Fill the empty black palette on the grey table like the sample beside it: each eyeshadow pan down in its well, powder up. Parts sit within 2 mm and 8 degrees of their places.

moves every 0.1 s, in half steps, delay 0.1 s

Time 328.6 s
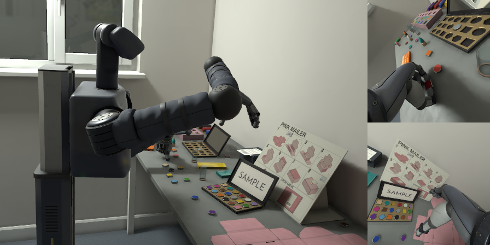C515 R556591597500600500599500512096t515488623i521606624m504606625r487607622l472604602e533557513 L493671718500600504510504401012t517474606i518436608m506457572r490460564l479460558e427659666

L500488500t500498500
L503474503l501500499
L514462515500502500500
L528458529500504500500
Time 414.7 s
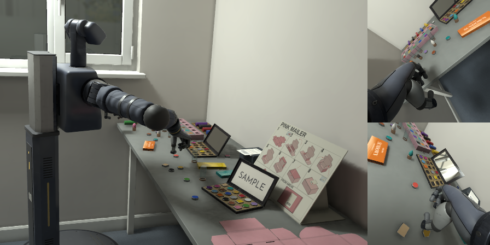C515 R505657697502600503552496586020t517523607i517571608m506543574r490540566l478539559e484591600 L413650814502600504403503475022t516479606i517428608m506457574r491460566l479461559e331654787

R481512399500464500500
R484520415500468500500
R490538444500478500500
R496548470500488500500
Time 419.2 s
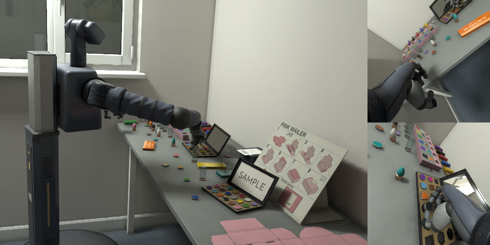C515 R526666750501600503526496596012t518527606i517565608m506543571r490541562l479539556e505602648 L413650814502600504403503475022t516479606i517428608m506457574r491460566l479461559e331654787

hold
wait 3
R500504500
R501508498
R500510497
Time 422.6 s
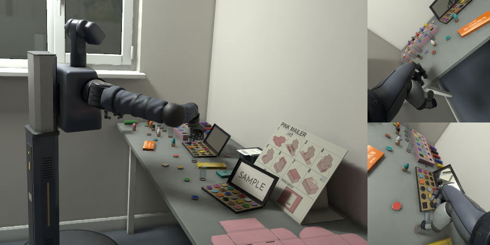C515 R522651721501600504531496595020t517522606i517571607m506543574r490540566l478539559e497593619 L413651814502600504403503475022t516479606i517428608m506457574r491460566l479461559e331654787

R493496388
R495500390499500502500
R496502391
R499504391
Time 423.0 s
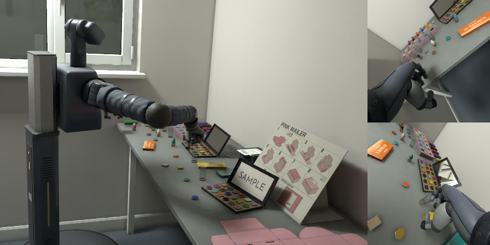C515 R520650697502600504532496595020t517522606i517571607m506543574r490540566l478539559e484589599 L413650814502600504403503475022t516479606i517428608m506457574r491460566l479461559e331654787

R500506389
R502508388500498500500
R503510389
R506512392499498502500e438490465
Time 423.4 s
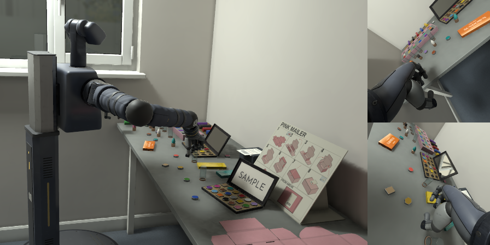C515 R520651673502600504532496595020t517522606i517571607m506543574r490540566l478539559e467585586 L413650814502600504403503475022t516479606i517428608m506457574r491460566l479461559e331654787

R507514390499496502500e443496472
R509512392e449500477
R510512390
R510512390500496500500
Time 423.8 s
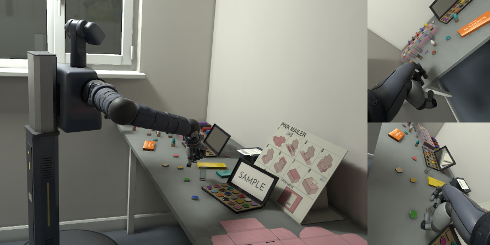C515 R521654650501600504530496595020t517522606i517571607m506543574r490540566l478539559e455583580 L413650814502600504403503475022t516479606i517428608m506457574r491460566l479461559e332654787

R510512390
R510512390497496500500
R512514391
R510520393500498500500
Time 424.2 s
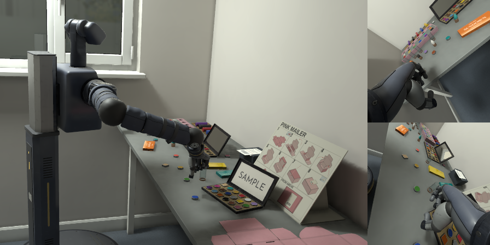C515 R523656626501600504528496596020t517522606i517571607m506543574r490540566l478539559e448584578 L413650814502600504403503475022t516479606i517428608m506457574r491460566l479461559e331654787

R508532412500498500500
R506546441
R505544473
R502530491
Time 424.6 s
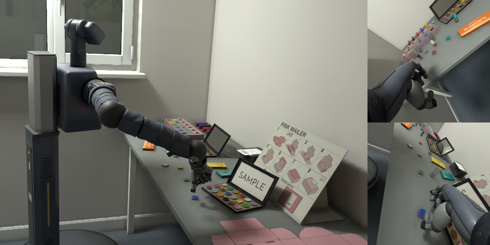C515 R524663607501600504527496596020t517522606i517571607m506543574r490540566l478539559e449586578 L413650814502600504403503475022t516479606i517428608m506457574r491460566l479461559e331654787

R500516500
hold
hold
hold
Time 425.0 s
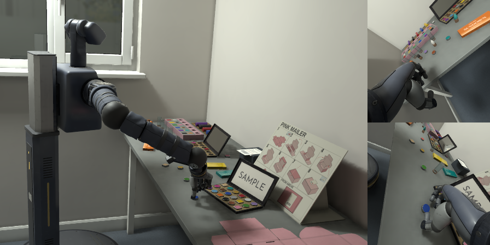C515 R525667606501600503527496596020t517522606i517571607m506543574r490540566l478539559e451587579 L413650814502600504403503475022t516479606i517428608m506457574r491460566l479461559e331654787

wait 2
R500514500t500505500i500495500
R501528498
R501524498i501495500
R500512500i501495500
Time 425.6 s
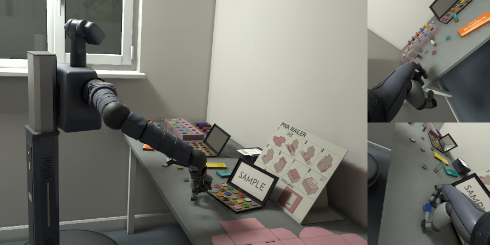C515 R525670606501600503527496596015t517526606i517568607m506543574r490540566l478539559e452587579 L413650814502600504403503475022t516479606i517428608m506457574r491460566l479461559e331654787

hold
Rt500498500i500499500m500500499
Rm500500498r500501498l501500499
Rt501500500i500498499m500500497l501500498
Rt501502500r500500497
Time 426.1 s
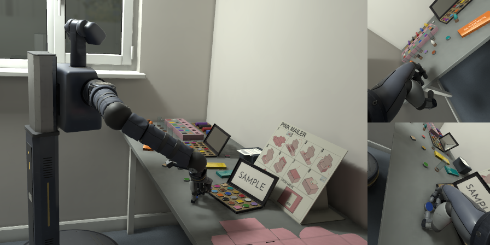C515 R525671606501600503527496596014t517525606i518565608m506543573r490540565l479539559e452587579 L413651814502600504403503475022t516479606i517428608m506457574r491460566l479461559e331654787

Rm500500498r500500498l500500498
R500498500i500499500
R500490500
R499476504
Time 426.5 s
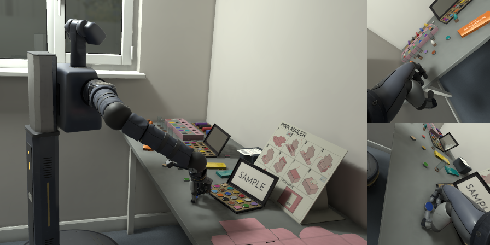C515 R525671606501600503527497596012t518527606i517565608m506543571r491540563l479539557e452587579 L413650814502600504403503475022t516479606i517428608m506457574r491460566l479461559e331654787

R497458519
R493448536
R492450564
R490458589500502500500
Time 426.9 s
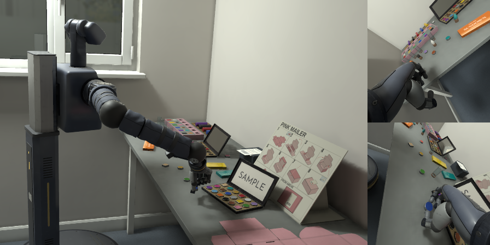C515 R524662611501600503527497596012t518527606i517565608m506543570r490540563l479539556e449585578 L413650814502600504403503475022t516479606i517428608m506457574r491460566l479461559e331654787

R491466603500504500500
R492474607500506500500
R497478608502506501500e525498508
R500480608502506501500e529502509
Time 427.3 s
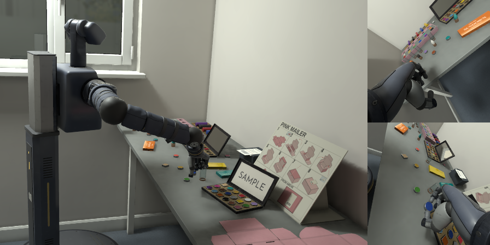C515 R522656633501600503530497595012t518527606i517565608m506543570r490540563l479539556e449583578 L413650814502600504403503475022t516479606i517428608m506457574r491460566l479461559e331654787

R504480609501508498500
R505482607501508498500
R505484607500508500500
R507486609500508500500
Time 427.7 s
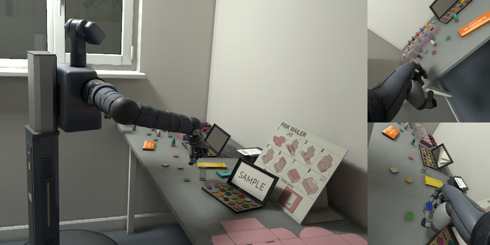C515 R523652656501600503535497594012t518527606i517565608m506543570r490540563l479539556e457583581 L413650814502600504403503475022t516479606i517428608m506457574r491460566l479461559e331654787

R508490610502506501500
R508492607502506501500
R508494607
R510494608
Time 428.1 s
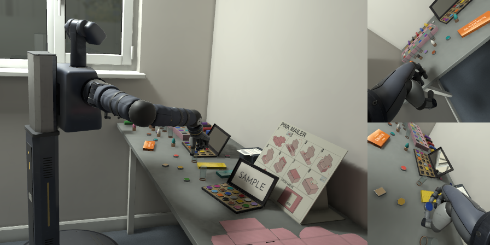C515 R525650680501600503539497592012t518527606i517565608m506543570r490540563l479539556e472586589 L413650814502600504403503475022t516479606i517428608m506457574r491460566l479461559e331654787

R510496608
R510498608
R510502608501498498500e564516579
R510504608e560512586
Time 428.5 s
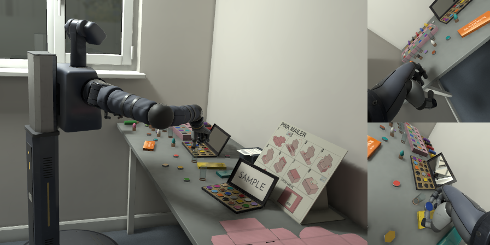C515 R528649703501600503539497592012t518527606i517565608m506543570r490540563l479539556e487591603 L413650814502600504403503475022t516479606i517428608m506457574r491460566l479461559e331654787

R510504608500496500500e555514592
R507506609500494500500e548514594
R507510609501494498500e541512599
R508512607500492497500
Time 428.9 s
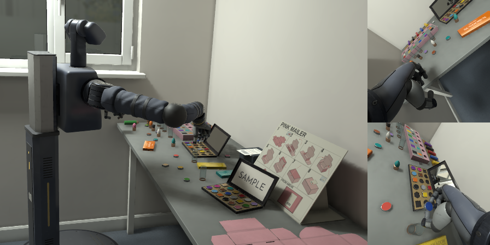C515 R530650727501600503535497593012t518527606i517565608m506543570r490540563l479539556e500594623 L413651814502600504403503475022t516479606i517428608m506457574r491460566l479461559e331654787

R508514607501492498500
R507516606501492498500
R508526602500492500500
R507538593500492500500
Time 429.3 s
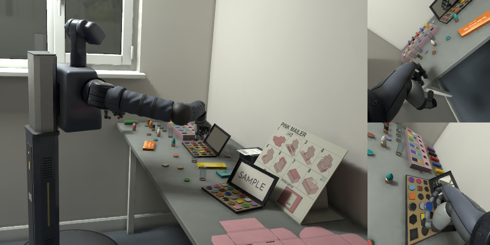C515 R531654750501600503530497595012t518527606i517565608m506543570r490540563l479539556e506597645 L413650814502600505403503475022t516479606i517428608m506457574r491460566l479461559e331654787

R505550565501494498500
R503554534
R502544510
R500526500
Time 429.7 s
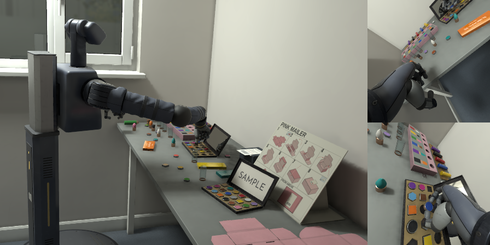C515 R532664762501600503526497596012t518527606i517565608m506543570r490540563l479539556e506603661 L413651815502600504403503475022t516479606i517428608m506457574r491460566l479461559e331654787

hold
R501502498
hold
Rt499500500i501498499
